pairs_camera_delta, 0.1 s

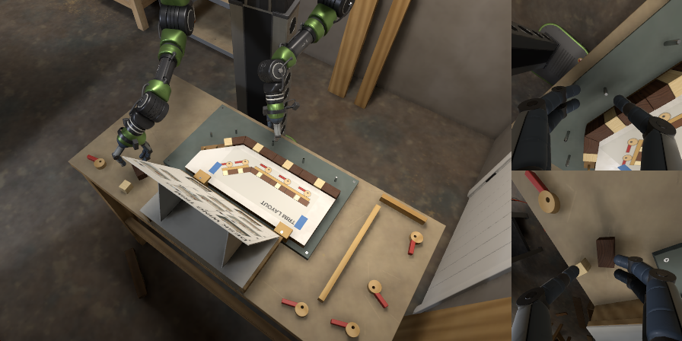R -426 -36 1211, -22 62 75, 83 -28 48, 49, tips 0 -34 145, 12 33 147, -12 32 147. L 69 -146 1284, 2 52 85, 15 84 -52, 48, tips 0 33 145, 12 -31 146, -12 -32 146. Base. Camera 1094, -1 -53 -85

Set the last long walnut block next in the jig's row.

R: position x=+0 y=+1 z=+3 rotation rx=+0.0 ry=-0.1 rz=+0.0 grip=+1 thumb thumb_x=+0 thumb_y=+0 thumb_z=+0 index index_x=+0 index_y=+0 index_z=+0 middle middle_x=+0 middle_y=+0 middle_z=+0 | L: grip=+1 thumb thumb_x=+0 thumb_y=+0 thumb_z=+0 index index_x=+0 index_y=+0 index_z=+0 middle middle_x=+0 middle_y=+0 middle_z=+0 | base forward=+0 left=+0 turn_left=+0.0
